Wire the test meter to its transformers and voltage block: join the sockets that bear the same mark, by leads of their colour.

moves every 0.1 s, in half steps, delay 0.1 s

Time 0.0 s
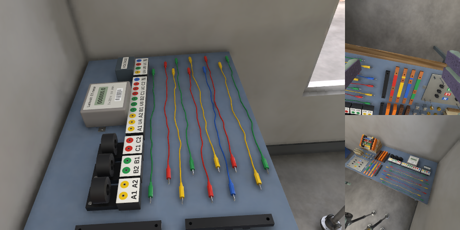C543 R606575313500600500524500403120e674558273

hold
B501499500
B502495502
B504490504
B506484505
B509479506
B511475508
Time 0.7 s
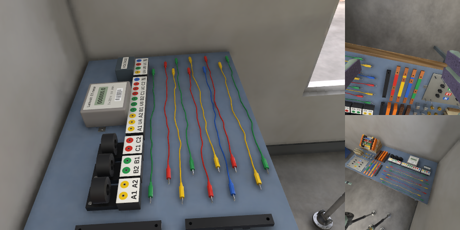C543 R604575315500600500525500403120e673558276

B513471510
B514468511
B516464513
B517461513
B517460513
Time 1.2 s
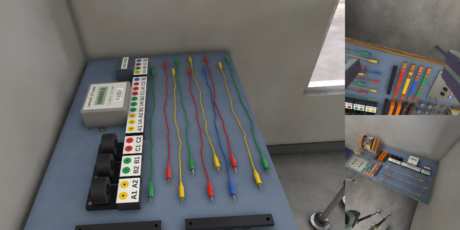C543 R596575324500600500529500404120e665558287

B518458514
B519457515
B519457515
B519457515
B518459514
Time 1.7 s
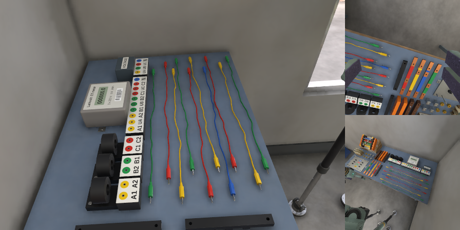C543 R582575336500600500534500406120e654558303

B517461513
B516463512
B515465512
B513469511
B511473509
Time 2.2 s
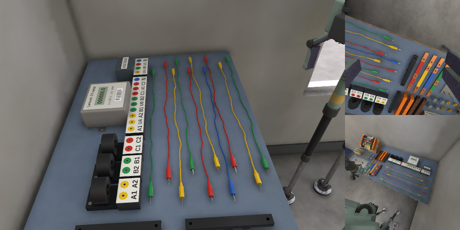C543 R570575348500600500538500408120e643558318

B510477507
B508482506
B506486505
B504492503
B502496501
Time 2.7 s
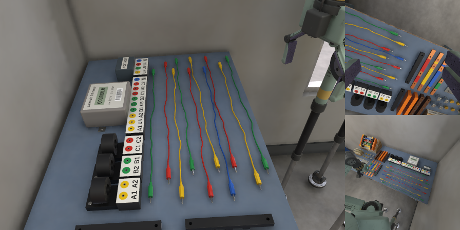C543 R562575353500600500541500409120e637557326

hold
hold
R478512496507494502460
R450528493514488506460
R425542488521480506460
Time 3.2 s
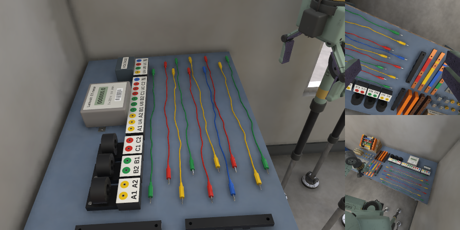C543 R559577353499600503544503410119e634560325

R412546488523472507460e463526482
R400552487523464507460e458522486
R393556487519458509460e453520490
R388560489514452506460e446514494
R383562488507448502460
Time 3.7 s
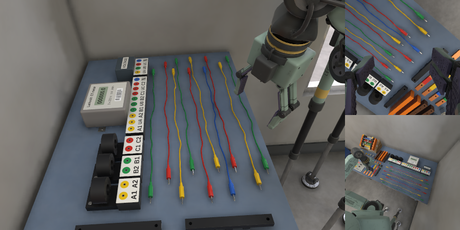C543 R536589350491598520565521427083e624564322

R388558489499450498460e420516500
R386558490495450497460e407520504
R386560490490454495462
R388560489487458492500
R391558488484460488500
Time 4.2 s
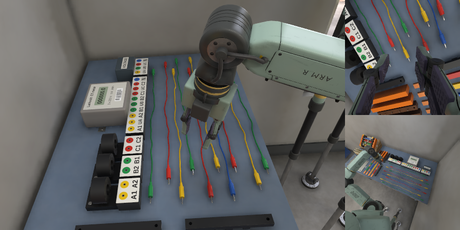C543 R505606347486598514591519463038e601567323

R396560489484462488500
R415566491486466490500
R433574494486470490500
R456570495487476492500
R477564499489480493500
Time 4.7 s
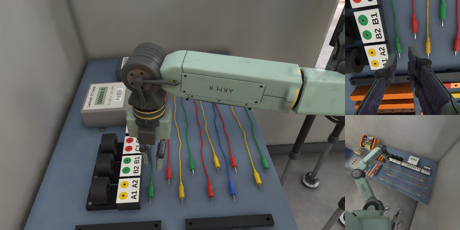C543 R481623344496600499600504493018e573571335

R489556499492486496500
R496542499496494499500
R500524500498498501500
R500508500
hold
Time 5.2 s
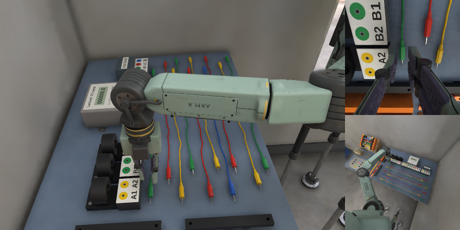C543 R478636344500600493600500504018e567576337

hold
R499508498499498504497
R499516496499498509500
R499524498
R500528500501500504500
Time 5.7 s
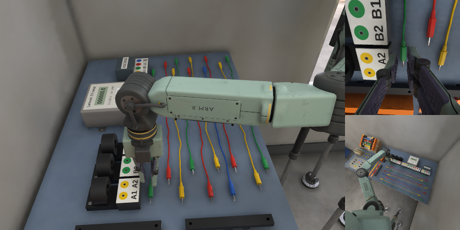C543 R477639344496600492600504505015e569576336

R500534500
R502538499
R500534500
R500530500
R500518500
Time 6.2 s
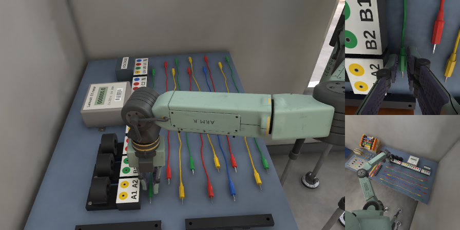C543 R477648344495600493600505505015e569580334

R500508500500500500485
hold
hold
hold
hold
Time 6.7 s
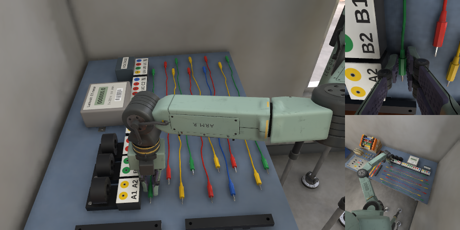C543 R477650344495600493600505505012e569582334

hold
hold
hold
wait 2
R500498500
R500480500
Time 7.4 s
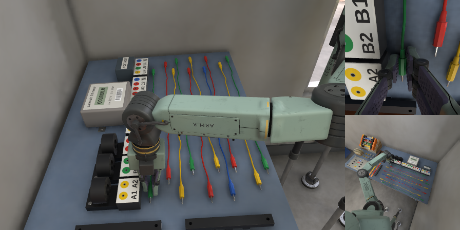C543 R477650344495600493600505505012e569582334

R500456500
R500430500504502499500
R504414499512504498500
R523398501524508495500
R549394503533510492500
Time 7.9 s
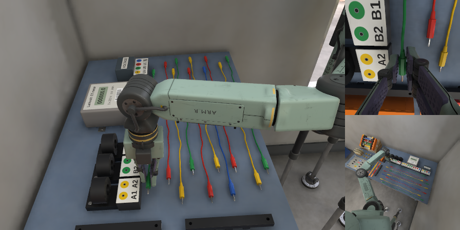C543 R478636344496600497600504503012e570576335

R580410507539508490500
R604428509545506490500
R617438512550500491500
R621442512551492490500
R616446510554484492500e605526454
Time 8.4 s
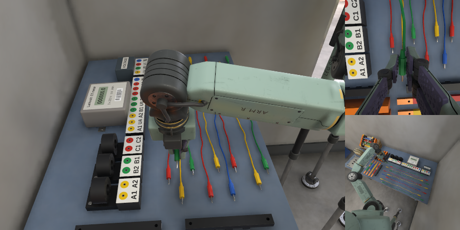C543 R503611346503593537600497499012e592575323

R609450508553478494500e613532460
R600454506550470499500e623542466
R586460507548464500500e626548475
R542478512547462502500e596554485
R492500515545460503500e564564490
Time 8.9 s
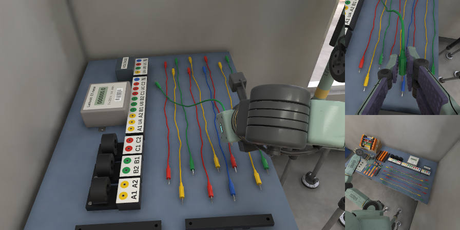C543 R529599348489568573597492523012e623585316

R454518512543458503500e536566493
R437524507539458505500
R430528505538456507500
R428530506536452508500
R431530507533450506500
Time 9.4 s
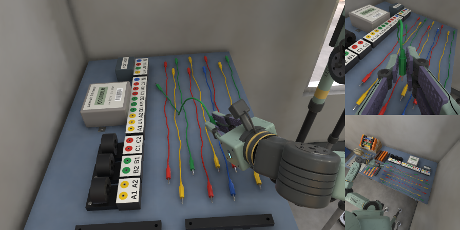C543 R517603351460540582585483550012e628600314

R431530507531450505500
R426534511527448506500
R421536514521446506500
R416536520511444507500
R417536522502442508500
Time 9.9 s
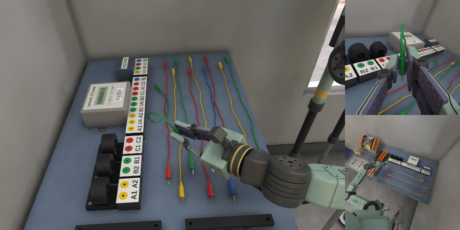C543 R497612354424517562556470577012e633613316

R420532525490444509500
R424526526482448510500e407326504
R429522522472452511500e374336525
R433522513468454510500e361378539
R440526508469462510500e373438538
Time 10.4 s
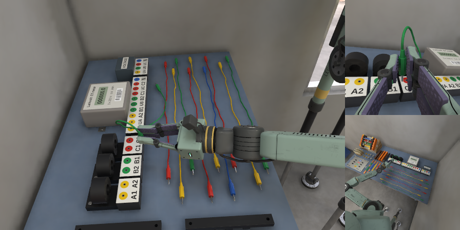C543 R475619360402512518516482597012e614583316

R450536507475474508500
R470544503487486504500
R486544502
R496526501
hold
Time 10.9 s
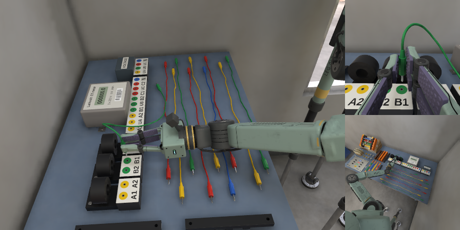C543 R464629361400507496496499600012e592581322

R501502502
hold
hold
hold
R499506498
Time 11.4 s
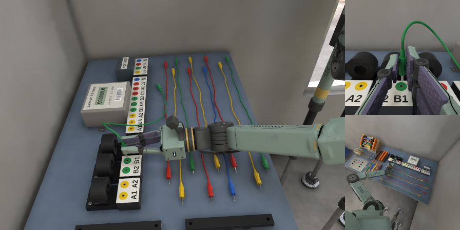C543 R464630361400507496496500600012e592582322

R499514496499500503500
R499520496
R499522498
R500524500
R500526500
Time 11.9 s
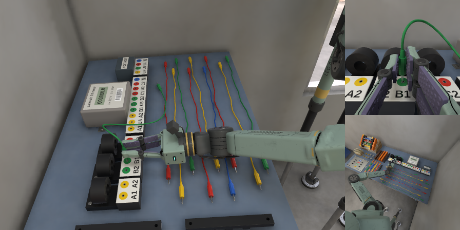C543 R464634361400506496496500600012e592586321

R499530498
R499536498
R499540498e494518500
R497542499
R499526498
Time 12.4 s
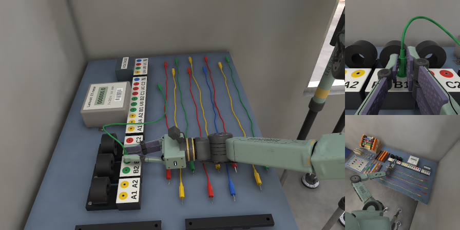C543 R464638361400503497497500600012e591592320

R499512498
R499502498
R499496498
R499494498
hold
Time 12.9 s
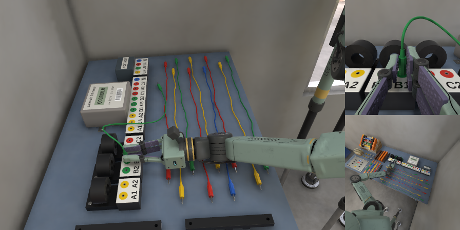C543 R464638361400505497497500600012e591590321

hold
R500500500
hold
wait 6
R500500500500500500510
R500500500500500500506
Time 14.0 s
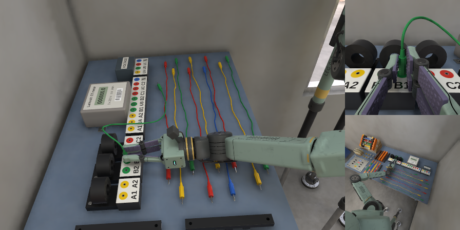C543 R464638361400506497497500600012e591589321

hold
hold
R503500501
R515494500
R527486500
R536468501
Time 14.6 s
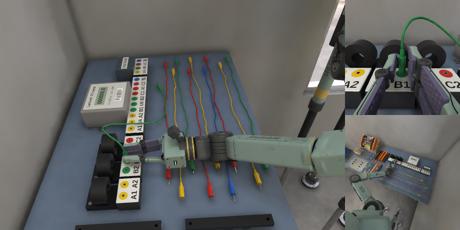C543 R465638361400506497497500600018e592589320

R539448503504498499500
R533434498518486498500
R527428500533476498500
R521432514541472496500
R518440530544472493500e490476509
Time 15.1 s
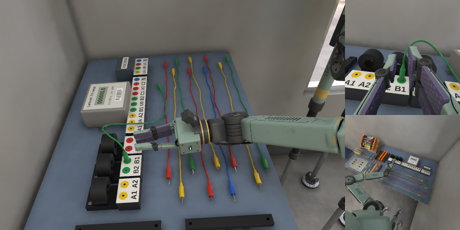C543 R474623361401508488487487598018e599577320

R512462553544472488500e464490513
R509480568548472485500
R504494580545474484500
R501502584544474480500
R498506589543474478500
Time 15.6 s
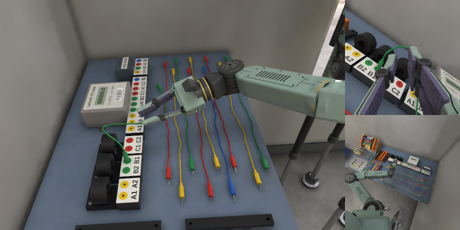C543 R478614375408528471460452579018e589573326

R500508592541474477500
R501508596538474475500e408504562
R503506602538472473500e408504573
R503506604537472472500e412508580
R505508610537472470500e420500586
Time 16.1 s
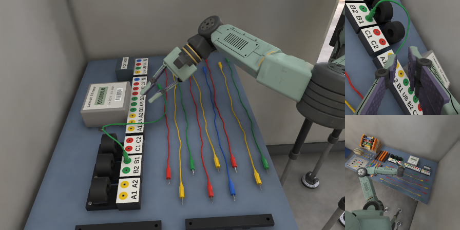C543 R478615401426559466433440544018e564574341

R504508608535472470500e431500587
R504506608535472470500e436514585
R502508606537474470500e444522582
R502510608536476468500e450524583
R504514606535476466500e458522580
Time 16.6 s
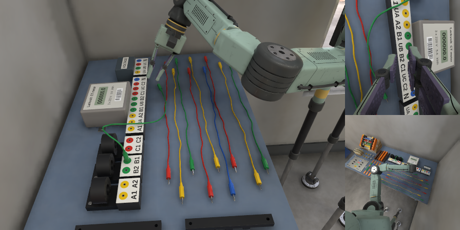C543 R479617430455586475411455505018e545577364

R504526601535476466500e466522573
R502550579532478469500e474536552
R500570552529482472500
R499574523524486476500
R500568506519488481500
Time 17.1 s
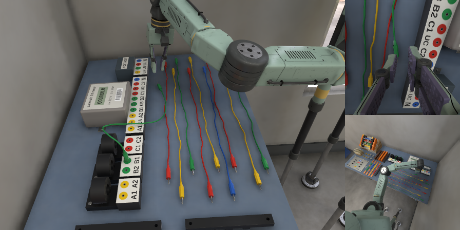C543 R480628453487599497404487476018e536586381

R499556498511492488500
R501542497506496494500
R500522500
hold
hold
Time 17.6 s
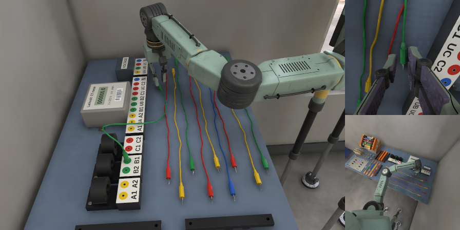C543 R480641454498600507405500469018e535597379

R500498500
R500490500
R500486500
R500500500497498499500
R500520500e500502500
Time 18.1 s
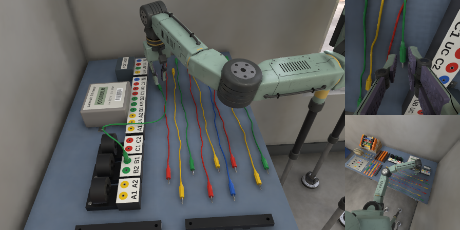C543 R480639454497600507405500469018e535596380

R500536500500500500500e502510493
R500538500
R500536500
R500528500
R499518498
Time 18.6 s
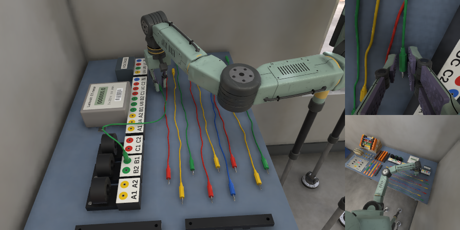C543 R480648454498600506405500468018e535599379

R499508498500500500482
hold
hold
hold
hold
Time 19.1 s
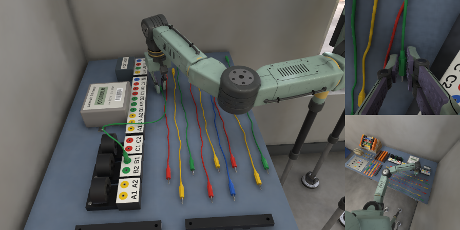C543 R480650454498600506405500468012e536601379

hold
hold
hold
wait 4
R500498500
R500480500
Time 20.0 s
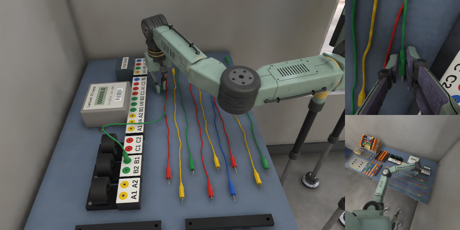C543 R480650454498600506405500468012e536601379

R500458500500502500500
R498434501495510504500
R494420500490520509500e497446518
R489414497484532516500e500436519
R481416493481542519500e502436520
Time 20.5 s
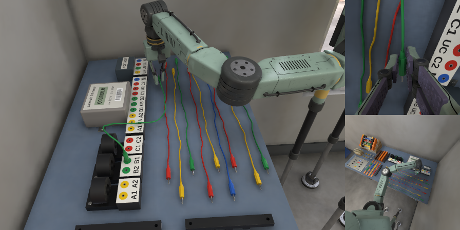C543 R479637454495600503403496476012e535593381

R474418491476548518500e505438524
R470422491474548519500e506444525
R465430490474546517500e508446525
R460432487471546515500
R458438488471546515500
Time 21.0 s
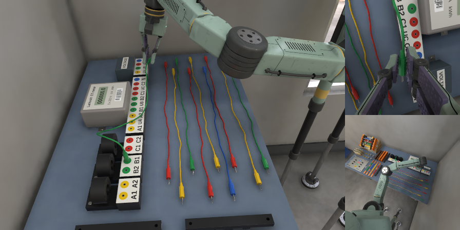C543 R472615451477597488404480520012e537577387

R459440490471548513500
R461442489470546511500
R462442491470546511500
R462442491469546510500
R462440491468546510500e512464513
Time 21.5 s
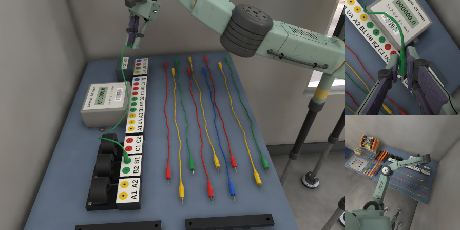C543 R461599448458588477425481564012e539568393

R459434490468546510500e513468508
R457430484466546511500e507484502
R456436468466544513500e500502481
R463454449467538516500e501514449
R490504434473528521500e504540405
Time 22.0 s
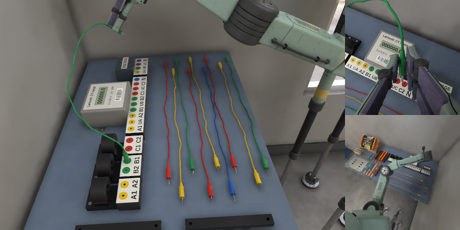C543 R450581444440575473459501591012e541562394

R525556432481518525500e513554374
R542586432489512531500
R550596432496510535500
R549596434502512539500
R547602435503516543500
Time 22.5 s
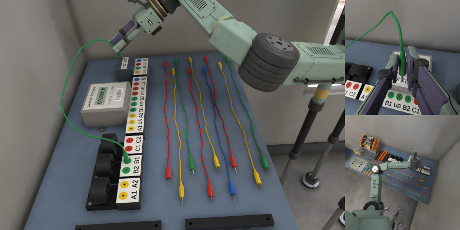C543 R455594426418551474475508596012e546575363

R534600449503518543500
R519594467500522542500
R505584484500522540500
R500574494498520534500
R498558501498512521500
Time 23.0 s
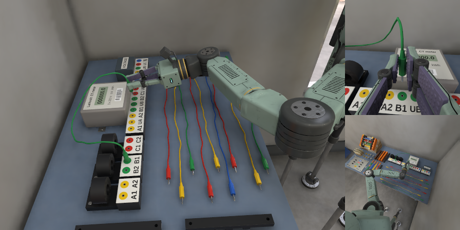C543 R463620415402516491491500600012e560598339

R498548501e502532499
R498528501e497510503
Re499504503
hold
hold
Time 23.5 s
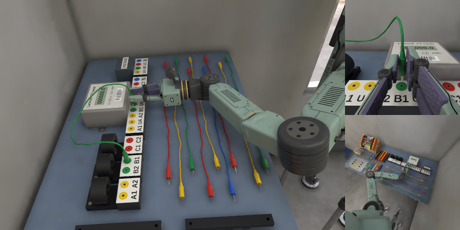C543 R462630415400507497497500600012e562607338

hold
hold
hold
hold
R497508499
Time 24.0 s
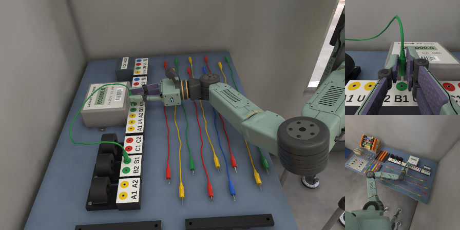C543 R462630415400507496496500600012e562607338

R497516497
R497520499
R500520500
R500524500
R500526500
